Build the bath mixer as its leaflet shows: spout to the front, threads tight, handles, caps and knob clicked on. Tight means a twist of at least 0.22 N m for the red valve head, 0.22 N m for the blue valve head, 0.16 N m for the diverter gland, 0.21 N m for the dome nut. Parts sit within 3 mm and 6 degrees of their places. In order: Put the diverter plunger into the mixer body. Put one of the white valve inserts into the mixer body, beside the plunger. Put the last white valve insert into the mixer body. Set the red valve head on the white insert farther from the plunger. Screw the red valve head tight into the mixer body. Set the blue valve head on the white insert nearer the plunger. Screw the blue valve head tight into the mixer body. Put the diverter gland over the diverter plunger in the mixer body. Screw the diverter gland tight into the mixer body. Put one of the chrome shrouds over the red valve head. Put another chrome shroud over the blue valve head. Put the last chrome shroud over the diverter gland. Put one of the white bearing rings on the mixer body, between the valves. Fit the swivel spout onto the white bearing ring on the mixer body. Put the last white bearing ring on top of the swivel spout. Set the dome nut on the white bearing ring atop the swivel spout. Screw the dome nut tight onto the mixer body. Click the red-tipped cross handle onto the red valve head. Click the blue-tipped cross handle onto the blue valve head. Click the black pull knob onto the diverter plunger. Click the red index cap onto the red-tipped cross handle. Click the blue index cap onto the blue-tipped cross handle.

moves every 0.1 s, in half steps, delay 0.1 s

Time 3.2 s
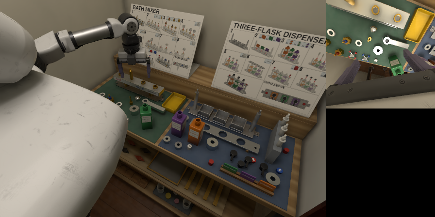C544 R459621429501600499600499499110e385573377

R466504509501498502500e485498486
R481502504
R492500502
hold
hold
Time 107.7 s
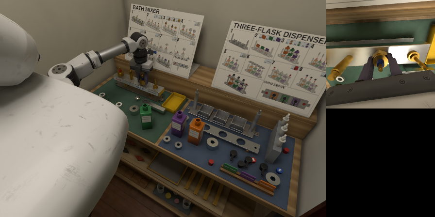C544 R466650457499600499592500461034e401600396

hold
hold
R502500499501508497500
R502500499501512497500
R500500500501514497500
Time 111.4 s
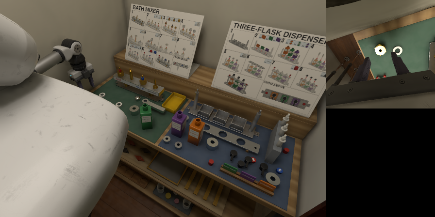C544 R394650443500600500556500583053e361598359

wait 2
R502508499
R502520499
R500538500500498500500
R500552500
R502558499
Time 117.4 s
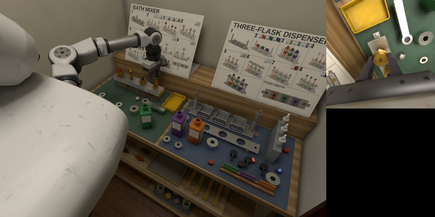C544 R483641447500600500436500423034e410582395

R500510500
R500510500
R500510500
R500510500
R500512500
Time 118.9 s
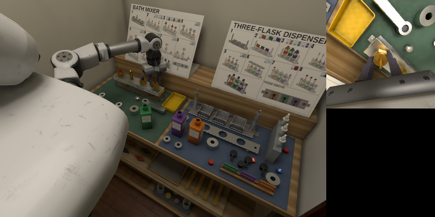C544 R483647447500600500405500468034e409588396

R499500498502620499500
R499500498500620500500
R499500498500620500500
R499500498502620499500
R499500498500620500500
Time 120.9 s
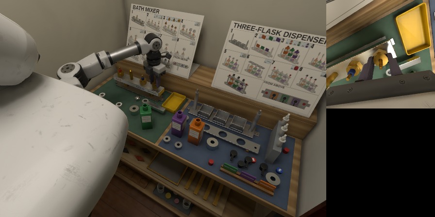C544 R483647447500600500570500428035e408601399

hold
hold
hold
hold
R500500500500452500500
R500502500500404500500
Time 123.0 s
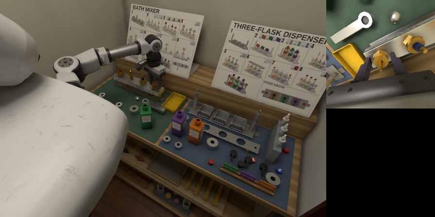C544 R483649447500600500415500553048e408593397

R500500500499380498500
R500500500499380498500
R500500500500380500500
R500500500498382501500e502486496
R499500498498382501500
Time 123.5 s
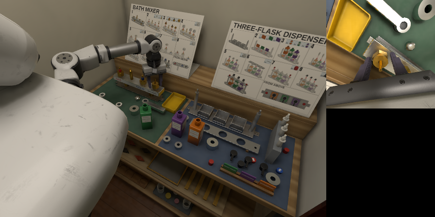C544 R483649447500600500409500459048e408589396

R500500500500380500500
R500500500500388500475
R500500500500430500500
R500500500500474500500
R500500500
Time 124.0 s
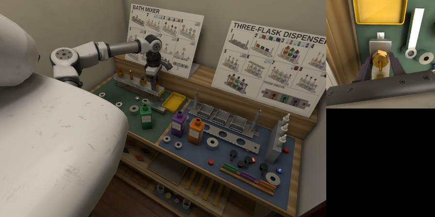C544 R483649447500600500472500404034e409584395

R499500498500500500500
hold
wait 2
R500500500500548500500
R500500500500598500500
R500500500500620500500
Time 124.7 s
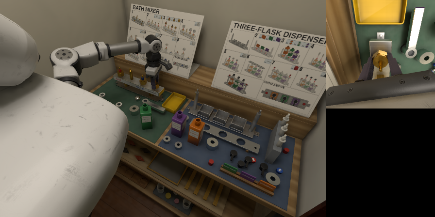C544 R483649447500600500451500413034e409586396

R499500498500620500500
R499500498500618500500
R499500498500620500500
R499500498500620500500
R499500498500620500500
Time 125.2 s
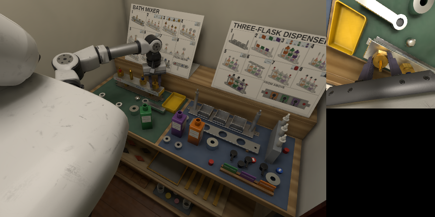C544 R483649447500600500400500503034e408591397

R499500498502620499500
R499500498502620499500
R499500498502620499500
R499500498502620499500
R499500498502618499500
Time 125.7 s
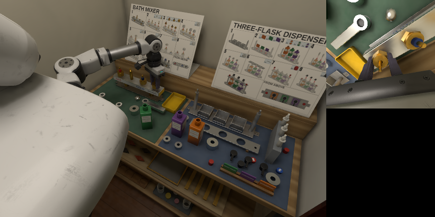C544 R483649447500600499457500590034e408595398

R499500498502618499500
R499500498502620499500
R499500498502620499500
R500500500502620499500
R500500500502620499500
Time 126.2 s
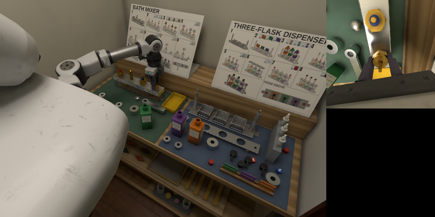C544 R483649447499600500560501580034e408598398

R500500500502620499500
R500500500502620499500
R500500500501620497500
R500500500499620498500
R500500500500620500500
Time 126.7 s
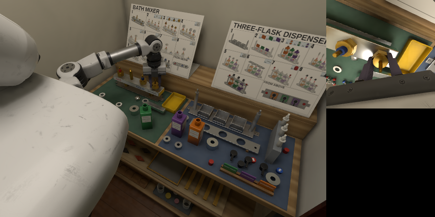C544 R483649447499600500599501483034e408601399

R500500500499612498514
R500500500499570498500
R500500500500526500500
hold
hold
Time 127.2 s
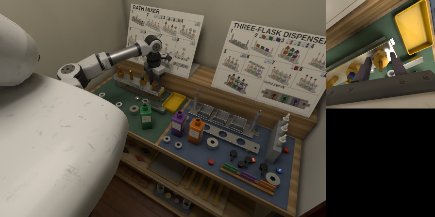C544 R483649447499600500569500428048e408602399

hold
R500500500499452498500
R500500500499404498500e497502499
R500498500500382500500
R502500499500380500500
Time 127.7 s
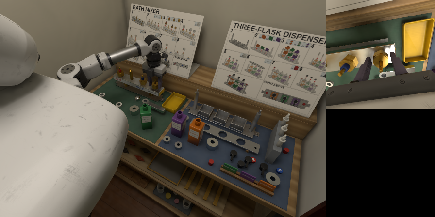C544 R483649447500600500597500475048e408601399

R502500499500380500500
R500500500500382500500
R500500500500382500500
R500500500499380498500
R500500500499380498500
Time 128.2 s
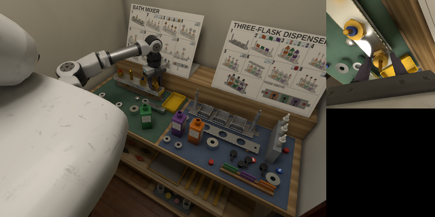C544 R483649447500600500567500574048e408599398

R498500501500380500500
R500500500500380500500
R500500500499380498500
R500500500499380498500e499494498
R498498501500382500500
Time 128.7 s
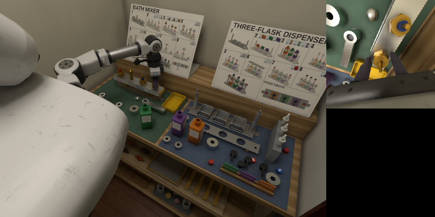C544 R483649447500600500465500594048e408596398

R500500500498382501500
R500500500500380500500
R500500500500380500500
R500498500500380500500
R500500500500380500500
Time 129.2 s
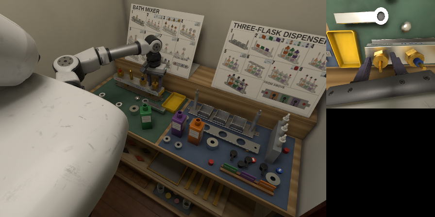C544 R483649447500600500401500512048e408591397

R500500500500380500500
R500500500499382498500e501488497
R500500500499382498500
R500500500500380500500
R500500500500388500475
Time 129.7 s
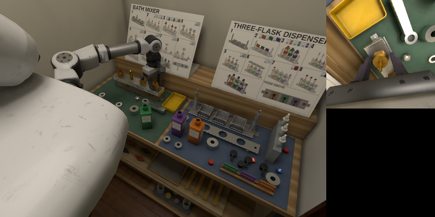C544 R483649447500600500443500418048e409587396

R499500498500430500500
R498500501500474500500
hold
hold
hold
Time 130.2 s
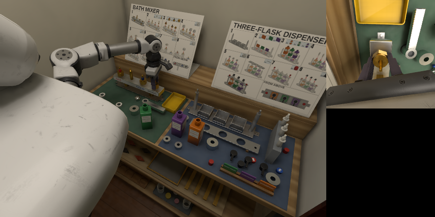C544 R483649447500600500471500404034e409585395

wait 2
R499500498500548500500
R500500500500596500500
R500500500500618500500
R499500498500620500500
R499500498501620502500
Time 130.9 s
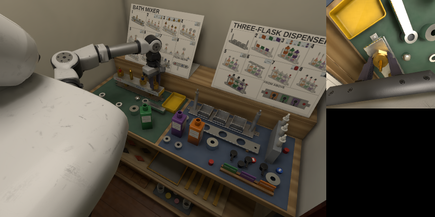C544 R483649447500600500419500442034e409588396

R499500498501620502500
R499500498500620500500
R499500498500620500500
R499500498500620500500
R499500498500620500500
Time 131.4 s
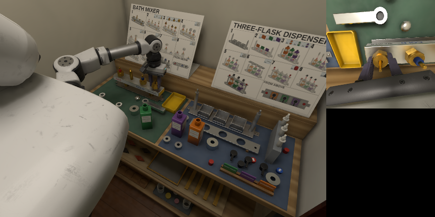C544 R483649447500600500416500555034e408593397

R499500498502618499500
R499500498502618499500
R499500498500620500500
R499500498500620500500
R499500498500620500500
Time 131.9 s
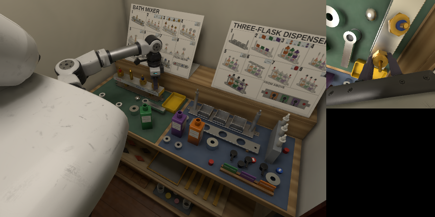C544 R483649447500600500510500600034e408597398

R499500498500620500500
R499500498502620499500
R500500500502620499500
R500500500502620499500
R500500500502620499500
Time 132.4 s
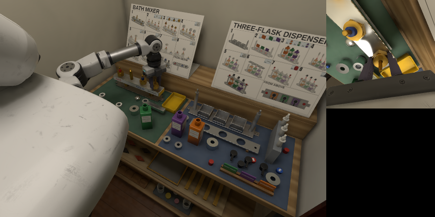C544 R483649447500600499593500537034e408600399

R500500500502618499500
R500500500502618499500
R500500500502620499500
R500500500502612499514
R500500500502572499500
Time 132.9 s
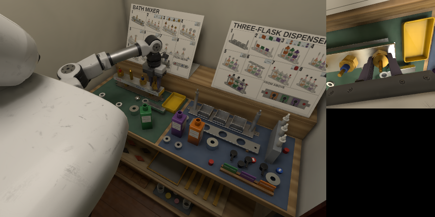C544 R483649447499600500577500437034e408602399

hold
hold
hold
hold
hold
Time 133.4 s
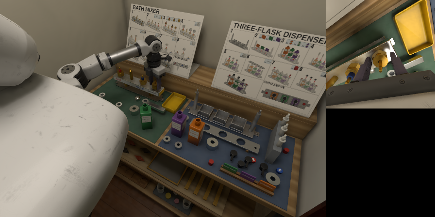C544 R483649447500600500569500428048e408602399

hold
R500500500500454500500
R500500500500408500500
R500500500499388498500e500498500
R500500500499386498500
R500500500499384498500
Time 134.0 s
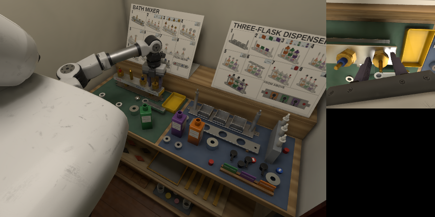C544 R483649447500600500600500493048e408601399

R500500500500386500500
R500500500498386501500
R500500500498386501500
R501500502500384500500
R502500499500384500500e500498500
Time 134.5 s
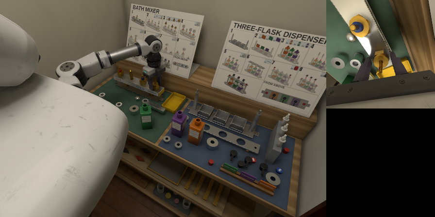C544 R483649447499600500556500583048e408598398

R500500500499386498500
R500500500499386498500
R500500500500386500500
R500500500500386500500
R500500500500386500500
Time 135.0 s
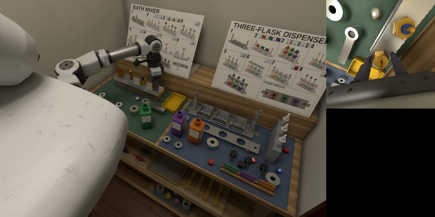C544 R483649447500600500456500590048e408596398

R498498501500384500500
R500500500500384500500
R500500500500386500500
R500500500500386500500
R498500501500394500475
